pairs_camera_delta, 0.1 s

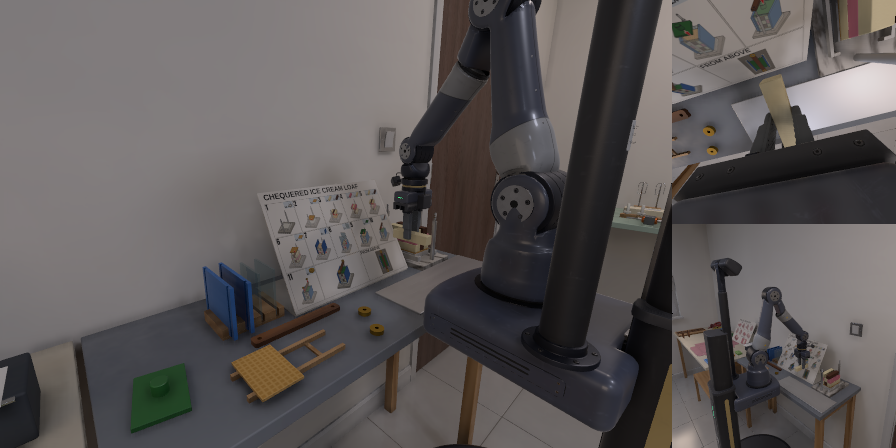R 208 27 875, 0 97 25, 75 -16 64, 24. Base. Camera 385, 0 -97 -25

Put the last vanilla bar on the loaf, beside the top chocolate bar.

position x=+17 y=-47 z=+39 grip=-3 | base forward=+0 left=+0 turn_left=+0.0
